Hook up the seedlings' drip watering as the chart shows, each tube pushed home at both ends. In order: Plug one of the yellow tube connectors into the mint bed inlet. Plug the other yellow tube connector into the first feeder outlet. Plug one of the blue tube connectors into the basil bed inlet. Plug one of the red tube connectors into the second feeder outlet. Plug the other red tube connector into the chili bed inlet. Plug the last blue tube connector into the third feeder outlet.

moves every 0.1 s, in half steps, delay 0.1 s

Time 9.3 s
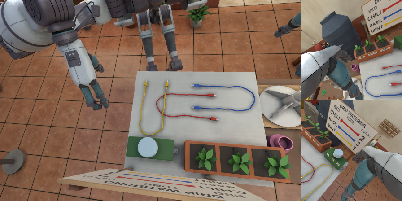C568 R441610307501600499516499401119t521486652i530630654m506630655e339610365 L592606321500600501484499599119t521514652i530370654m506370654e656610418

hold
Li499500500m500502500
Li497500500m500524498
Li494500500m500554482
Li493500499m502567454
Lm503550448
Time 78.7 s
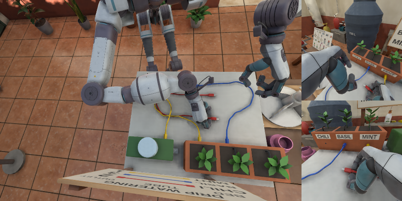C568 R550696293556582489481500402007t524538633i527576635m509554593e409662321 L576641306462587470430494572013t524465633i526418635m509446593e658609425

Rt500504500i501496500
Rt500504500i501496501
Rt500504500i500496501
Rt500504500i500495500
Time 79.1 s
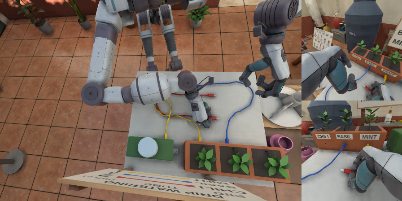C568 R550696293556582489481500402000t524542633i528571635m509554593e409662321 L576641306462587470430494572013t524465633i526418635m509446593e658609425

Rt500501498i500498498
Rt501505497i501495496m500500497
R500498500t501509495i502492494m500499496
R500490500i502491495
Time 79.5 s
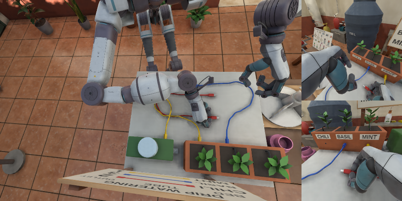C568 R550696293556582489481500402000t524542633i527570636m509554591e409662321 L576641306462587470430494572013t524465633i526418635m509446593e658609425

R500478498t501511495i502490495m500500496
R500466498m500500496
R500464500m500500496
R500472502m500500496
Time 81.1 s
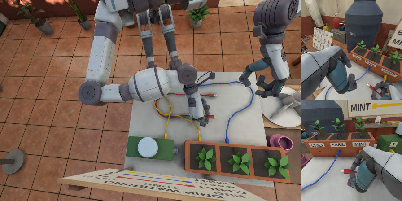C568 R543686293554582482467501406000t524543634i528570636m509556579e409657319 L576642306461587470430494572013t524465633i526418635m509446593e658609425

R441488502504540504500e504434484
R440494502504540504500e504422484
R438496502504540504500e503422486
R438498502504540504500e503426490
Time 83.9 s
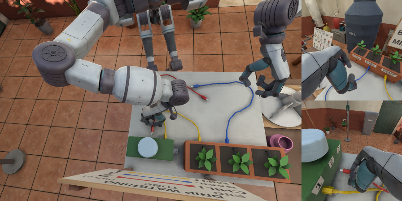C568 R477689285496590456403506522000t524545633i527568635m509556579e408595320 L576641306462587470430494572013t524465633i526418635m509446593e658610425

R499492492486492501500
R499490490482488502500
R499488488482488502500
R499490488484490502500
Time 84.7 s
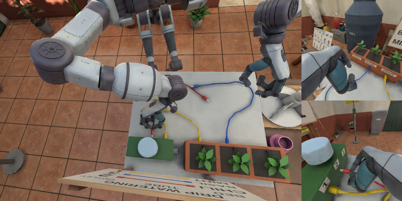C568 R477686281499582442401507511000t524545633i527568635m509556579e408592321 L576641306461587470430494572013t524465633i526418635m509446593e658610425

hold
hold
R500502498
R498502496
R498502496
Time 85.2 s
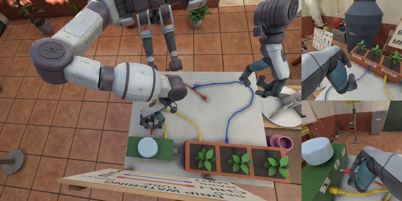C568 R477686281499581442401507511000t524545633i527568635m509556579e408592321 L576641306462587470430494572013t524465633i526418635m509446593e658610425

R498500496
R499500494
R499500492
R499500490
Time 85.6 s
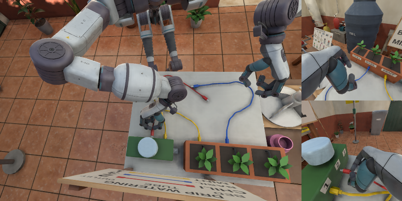C568 R477686280499582442401507511000t524545633i527568635m509556579e408593321 L576641306462587470430494572013t524465633i526418635m509446593e658610425

R499500492
R499500494
hold
hold
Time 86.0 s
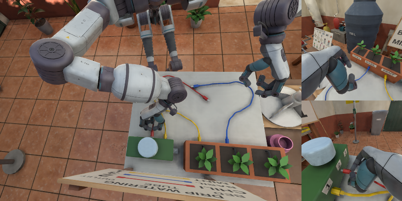C568 R477686279499582442401507511000t524545633i527568635m509556579e408593321 L576641306462587470430494572013t524465633i526418635m509446593e658610425

R499502492t502515493i503486492
R499502486t503520489i504481488
R500504482
R500504484t503521488i504480487
R498504482
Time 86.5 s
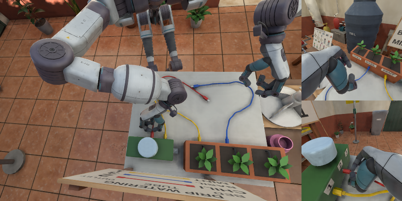C568 R477686278499581442401507511000t524545633i527568636m509556579e408593321 L576641306462587470430494572013t524465633i526418635m509446593e658610425

R498504478
R498506480
R498504480
hold
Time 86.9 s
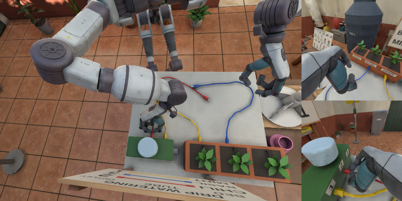C568 R476686276499581442401507511000t524546633i528568636m509556579e408593321 L576641307462587470430494572013t524465633i526418635m509446593e658610425

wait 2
R499504486
R499502492
R500502498e500492502
R500500504
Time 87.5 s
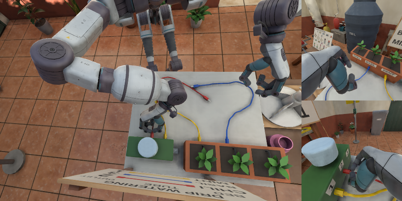C568 R476686276499581442401507511000t524546633i528568636m509556579e408593321 L576641306461587470430494572013t524465633i526418635m509446593e658610425

R502500504500498500500
R500500504
Rt503522487i504479486
hold
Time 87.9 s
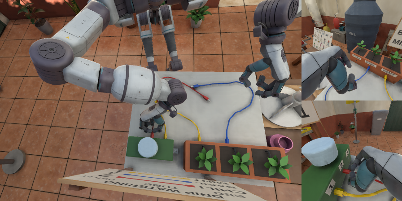C568 R476686277499581442401507510000t525546634i528568636m509556579e408592321 L576642306461587470430494572013t524465633i526418635m509446593e658610424

hold
R500500502t502514492i503487491m500499503
R500500500t500500499i500502497m500500507
Rt500491500i499513499m500499512
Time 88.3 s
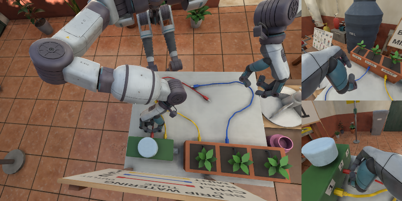C568 R476686277500581442401507510000t524545634i527567636m509555579e408592321 L576642306461587470430494571013t524465633i526418635m509446593e658610425

Rt500488501i498515499m500499510
R501494506t500487502i498513501
R503484512t500495500i499505501m500500503
R504468522
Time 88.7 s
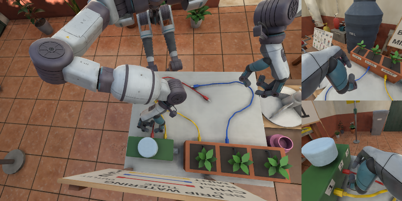C568 R476686277500581442401507510012t524535634i526581635m509554591e407592321 L576641306462587470430494572013t524465633i526418635m509446593e658610425

R501454532500498500500i500499500
R491438549500492500500t500501499
R474430556500484500500e444448537
R442434535500478500500
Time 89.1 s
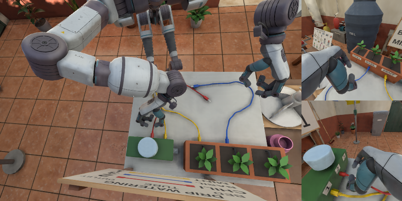C568 R476677284501581442401507508013t524534633i526582635m509554593e404587324 L576642306461587470430493572013t524465633i526418635m509446593e658610425

R413444508502474500500
R395454490502474498500
R393454484502472498500e354498592
R395454484500472500500e355506602
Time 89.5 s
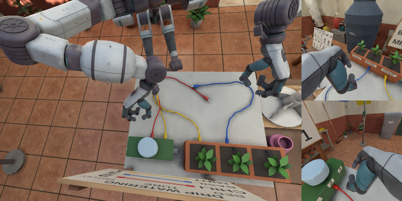C568 R459663287513581443401508488013t524535633i526582635m509554593e373581342 L576642306461587470430494572013t524465633i526418635m509446593e658610425

R397452486500472500500e361520611
R397452488498474500500
R397452486498474500500
R397456484498472500500e382584619
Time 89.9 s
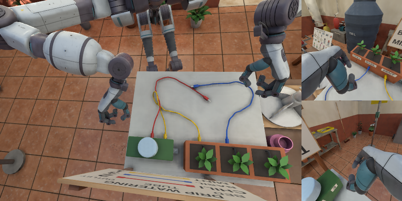C568 R440654284523582447405507471013t524535633i526582635m509554593e352585359 L576641306461587470430494572013t524465633i526418635m509446593e658610425

R399456484500472500500e397610610
R399456484500474500500e411624604
R399456484498474498500e432614600
R403456484498474498500e447596591
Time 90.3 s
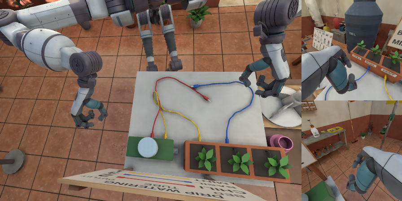C568 R420645281532582453412507453013t524535633i526582635m509554593e330605382 L576641306461587470430494572013t524465633i526418635m509446593e658609425

R411458485498476500500e462570577
R433470489498484500500e477542554
R458482494498490500500e489522533
R480490496e494510516
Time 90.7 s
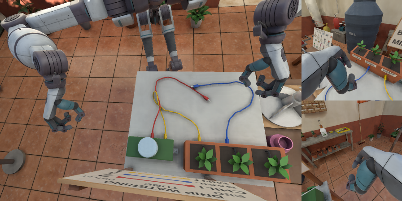C568 R402637279540582458421507439013t524535633i526582635m509554593e322620397 L576641306461587470430494572013t524465633i526418635m509446593e658609425

R494496497e495504506
Re498502500
hold
hold
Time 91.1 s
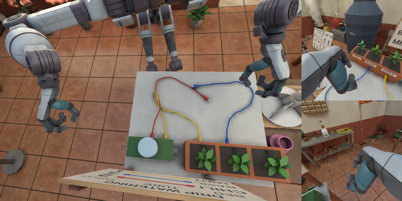C568 R400636279541581459422507438013t524535633i526582635m509554593e322621399 L576641306461587470430494572013t524465633i526418635m509446593e658609425

hold
B492500500
B477500500
B461500500
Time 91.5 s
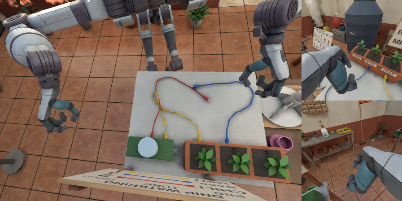C568 R399637280541582459422507438013t524535633i526582635m509554593e321621403 L576643308461588471430493572013t524465633i526418635m509446593e657609428

B449500500
B445500500
B449500501
B461500501
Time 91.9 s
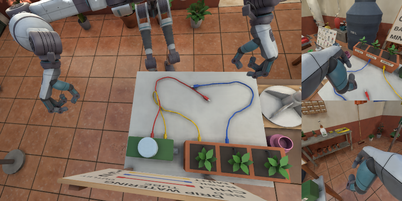C568 R396635304541581458422507438013t524535633i526582635m509554593e318621424 L572641332462587470430494571013t524465633i526418635m509446593e654609449

B478500500
hold
hold
hold
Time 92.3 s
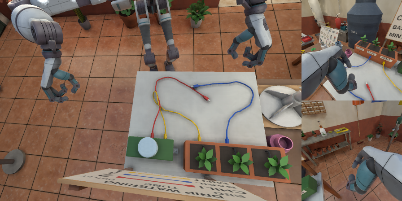C568 R395635309541581458422507438013t524535633i526582635m509554593e317621430 L571641337462587470430494571013t524465633i526418635m509446593e653609455

hold
hold
hold
hold
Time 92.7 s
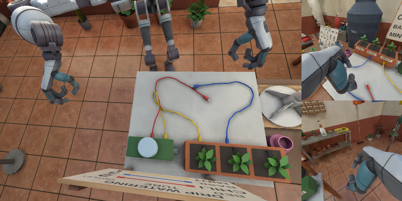C568 R395636308541581458422507438013t524535633i526582635m509554593e317621429 L571641336462587470430494571013t524465633i526418635m509446593e653609454

hold
hold
hold
L498504502500496500500
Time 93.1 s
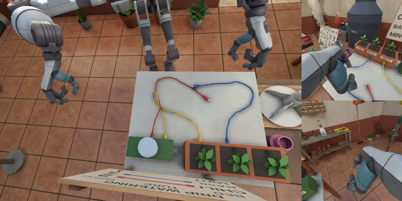C568 R395636308541581458422507438013t524535633i526582635m509554593e317621429 L571641336462587470430494571013t524465633i526418635m509446593e653609454

L494510499500490500500
L486518497498480500500
L482524496498470500500
L476532498496464500500
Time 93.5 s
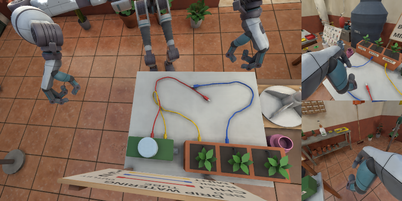C568 R395636308541581458422507438013t524535633i526582635m509554593e317621429 L570644336465587466424494564013t524465633i526418635m509446593e652609452

L476534496496462500500
L474536495498460500500e471480423
L474536495498458500500
L472536495498458500500
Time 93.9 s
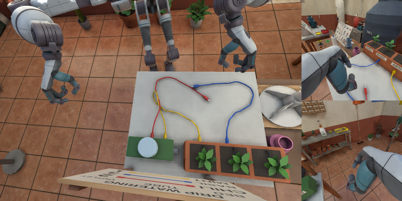C568 R395636308541581458422507438013t524535633i526582635m509554593e317621429 L566651335475586456409495541013t524465633i526418635m509446593e648607439

L472536495498460500500
L474536495498460498500
L474536495498460498500e443490408
L472538495498460498500e436474411
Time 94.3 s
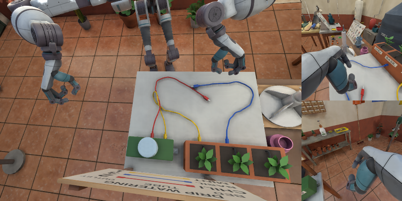C568 R395636308541581458422507438013t524535633i526582635m509554593e317621429 L561658334489585448401496514013t524465633i526418635m509446593e640605422

L472536495500458498500e430452417
L472536495500458498500e421442420
L475536493500458498500e417440426
L475536493500460498500e414444431
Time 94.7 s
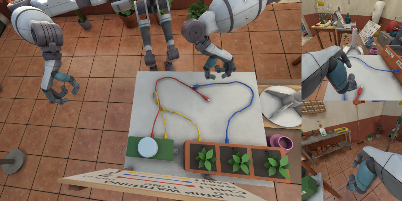C568 R395636308541581458422507438013t524535633i526582635m509554593e317621429 L557665333505584446401497485013t524465633i526418635m509446593e626597405

L475534493500460496500e412448435
L472536495500460496500e412462437
L470540495500460498500e412478439
L465550493500460498500e408494437
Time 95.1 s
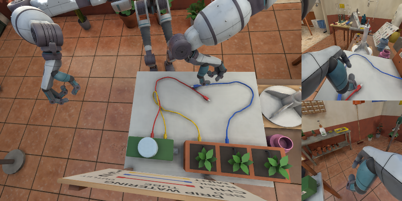C568 R395636308541581458422507438013t524535633i526582635m509554593e317621429 L552673332523583449409499458013t524465633i526418635m509446593e609588392

L459558490500462498500e406498439
L455564490500466498500e407504443
L457560490500472498500e424522450
L469544493502482500500e451530465
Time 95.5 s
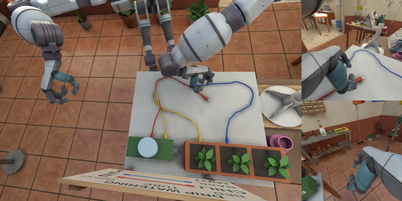C568 R395636308541581458422507438013t524535633i526582635m509554593e317621429 L544685330537582456423500436013t524465633i526418635m509446593e590587379

L480528496502490500500e478520482
L492512499
hold
L500500500500500502500
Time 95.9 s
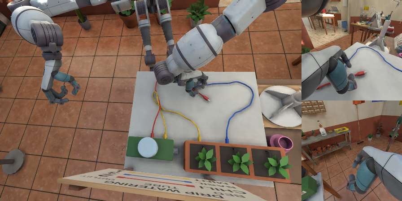C568 R395636308541581458422507438013t524535633i526582635m509554593e317621429 L541690329540582459428501431013t524465633i526418635m509446593e582591374

hold
hold
L504502496
L509506491
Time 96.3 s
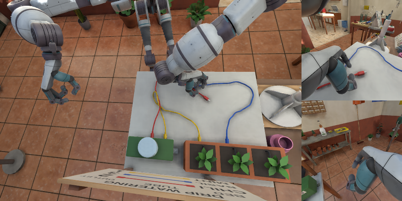C568 R395636308541581458422507438013t524535633i526582635m509554593e317621429 L541690329540582459428500431013t524465633i526418635m509446593e583591374

L518514484500498500500
L524522478500496500500
L522528478
L516530483
